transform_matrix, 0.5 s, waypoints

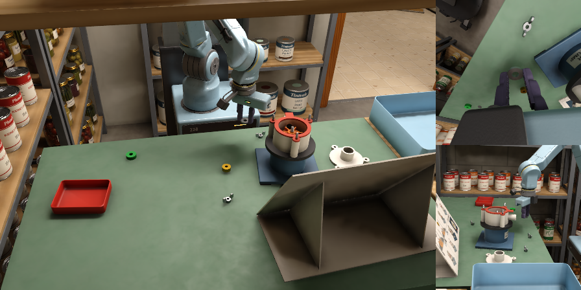R 455 68 91, 0 -1 -100, 61 79 -1, 23. Base. Camera 1390 -173 721, -78 14 -61, 17 98 1
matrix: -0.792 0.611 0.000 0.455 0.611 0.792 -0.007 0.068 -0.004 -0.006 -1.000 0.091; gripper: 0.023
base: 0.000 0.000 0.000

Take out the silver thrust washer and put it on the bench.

matrix: -0.786 0.618 0.000 0.445 0.618 0.786 -0.007 0.061 -0.005 -0.005 -1.000 0.018; gripper: 0.000
